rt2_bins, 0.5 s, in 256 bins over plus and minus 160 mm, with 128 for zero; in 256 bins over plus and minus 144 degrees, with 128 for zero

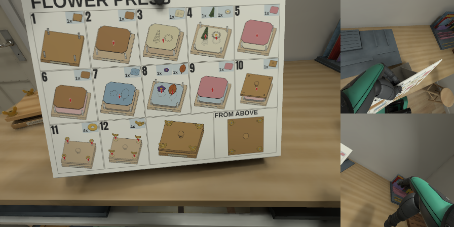R 449 -341 338, 43 0 -91, 91 0 43, 96, tips 15 -12 123, 21 106 124, 4 106 125, -13 107 122, -28 104 102. L 526 119 305, -39 -70 -59, -78 -9 62, 0, tips 14 -40 124, 17 -53 125, 4 -52 125, -12 -50 121, -28 -50 110. Base. Head 15 20. Camera 230 24 311, 76 24 -61, 25 -97 -8

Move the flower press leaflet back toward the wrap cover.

0 128 128 128 128 128 128 0 128 128 128 128 128 128 128 128 128 128 128 128 128 128 128 123 142 104 128 129 126 255 128 128 128 128 128 128 128 128 128 128 128 128 128 128 128 128 128 128 128 128
